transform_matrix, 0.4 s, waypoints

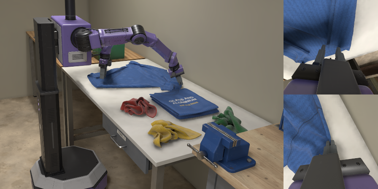R 729 -214 836, 47 3 -88, 80 -44 41, 3. L 254 7 858, -10 -1 -99, -55 -83 6, 35. Base. Camera -389 -1926 1546, 41 84 -37, 91 -42 5
right matrix: 0.374 0.802 0.466 0.729 0.899 -0.436 0.028 -0.214 0.226 0.408 -0.884 0.836; gripper: 0.003
left matrix: 0.830 -0.548 -0.103 0.254 -0.552 -0.834 -0.008 0.007 -0.081 0.063 -0.995 0.858; gripper: 0.035
base: 0.000 0.000 0.000

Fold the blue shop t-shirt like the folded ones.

right matrix: 0.374 0.802 0.466 0.729 0.900 -0.436 0.028 -0.214 0.226 0.409 -0.884 0.836; gripper: 0.006
left matrix: 0.830 -0.549 -0.103 0.255 -0.552 -0.834 -0.008 0.005 -0.081 0.063 -0.995 0.844
